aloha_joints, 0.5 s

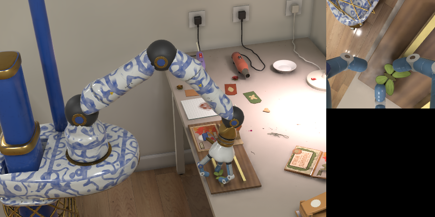R joints 2 48 1 96 -4 50 -8, 494 -21 31, -25 -4 -97, 95 17 -25, 43, tips 0 -30 132, 25 14 132, -25 14 132. Torso joints 498. Base. Camera 400 -1491 1292, -4 84 -55, 100 1 -6
[0.029, 0.844, 0.009, 1.669, -0.069, 0.879, -0.144, 0.30, 0.000, -0.030, 0.132, 0.025, 0.014, 0.132, -0.025, 0.014, 0.132, 0.498, 0.000, 0.000, 0.000]

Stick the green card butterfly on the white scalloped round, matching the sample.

[0.029, 0.831, 0.010, 1.673, -0.068, 0.887, -0.144, 0.29, 0.000, -0.031, 0.132, 0.024, 0.013, 0.132, -0.024, 0.014, 0.131, 0.498, 0.000, 0.000, 0.000]
